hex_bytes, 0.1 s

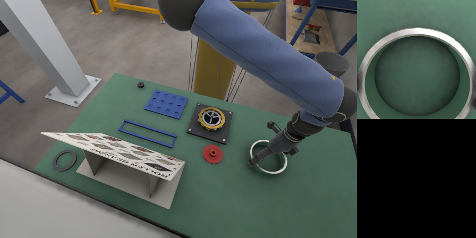R 376 673 267, 0 100 0, 93 0 38, 143, tips 0 -83 177, 15 82 178, -15 83 178. Base. Camera 707, 0 83 56, 100 0 0

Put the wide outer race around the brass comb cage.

87C7C17C480080080028D8008117FB8008008008007F3803800800800
